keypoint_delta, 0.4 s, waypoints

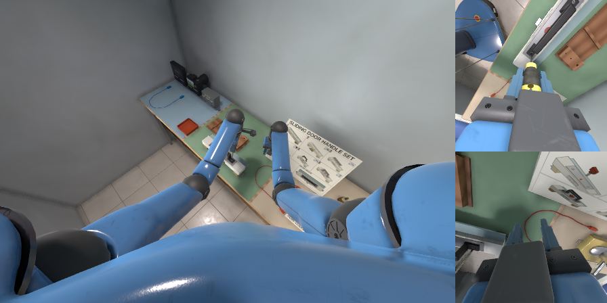R 248 791 470, 0 100 0, 97 0 -23, 40. L 32 690 445, 0 100 0, 27 0 96, 33. Base. Camera 1684, 0 86 52, 100 0 0

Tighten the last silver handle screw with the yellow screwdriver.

R500500501500500500500500500 L499504500511501484490500516 B500500500
